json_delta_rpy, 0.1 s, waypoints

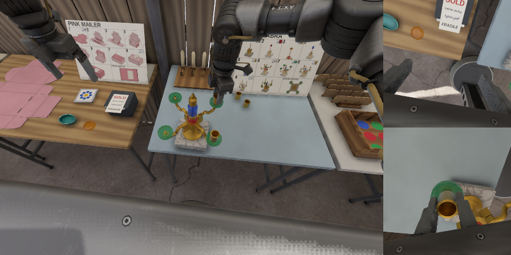R 565 -41 178, 0 0 -100, -93 -36 0, 29. L 474 421 314, 0 0 -100, 0 -100 0, 110. Base. Camera 120 8 634, 54 7 -84, 12 -99 0

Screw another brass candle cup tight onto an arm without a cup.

{"right": {"position": {"x": -0.1, "y": 1.1, "z": -1.7}, "rotation": {"roll": -0.3, "pitch": -0.2, "yaw": -59.2}, "grip": 0.00}, "left": {"position": {"x": 0.9, "y": -0.4, "z": 0.1}}, "base": {"forward": 0.4, "left": 0.0, "turn_left": 0.0}}
